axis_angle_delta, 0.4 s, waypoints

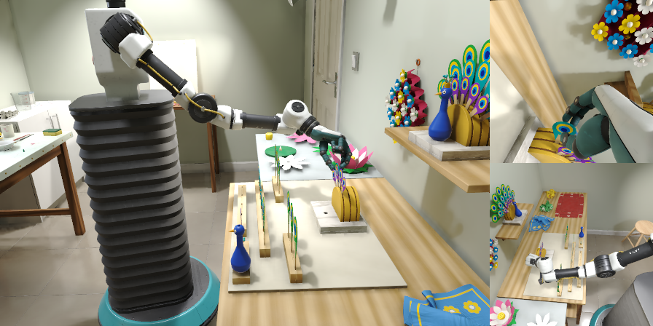R 633 -434 917, -4 -62 -79, 97 -21 12, 14, tips 14 30 124, 24 59 126, 6 60 125, -10 42 58, -22 41 52. Base. Camera 128 -1396 1332, 19 92 -35, 97 -22 -4

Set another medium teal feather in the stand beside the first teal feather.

position: -0.8 4.7 3.2; rotation: 0.98 -0.14 0.12 4.2; gripper: 2.0; thumb: 0.0 -0.1 0.1; index: 0.0 0.5 0.0; middle: 0.0 0.4 0.0; ring: 0.0 -0.1 0.5; little: 0.1 -0.2 0.6
base: 0.0 0.0 0.0
